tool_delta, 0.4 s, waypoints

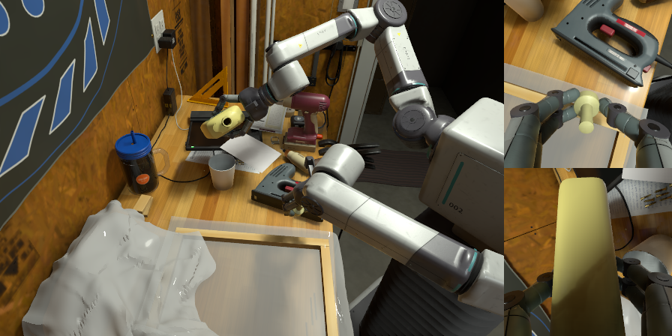R -73 566 834, -78 62 7, 55 74 -38, 47, tips 0 -34 145, 12 30 146, -12 30 146. L 129 642 577, -18 90 39, 98 13 16, 21, tips 0 20 145, 12 -18 146, -12 -19 146. Camera 754, 1 66 75, 100 -2 0

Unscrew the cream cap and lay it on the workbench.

R500500498500500500485t500538484i500468488m500468488 L492501584501503506485t500468483i500525489m500528486
